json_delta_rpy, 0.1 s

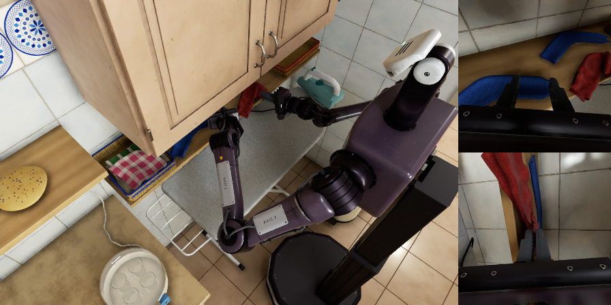R 583 -149 1163, 98 7 -21, 20 2 98, 3. L 618 93 1229, 75 -43 -50, -50 -87 0, 44. Base. Camera -3 674 2140, 41 -42 -81, -73 -68 -2

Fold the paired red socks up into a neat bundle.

{"right": {"position": {"x": 4.0, "y": 0.9, "z": 2.7}, "rotation": {"roll": 0.1, "pitch": 2.2, "yaw": -1.7}, "grip": 0.00}}
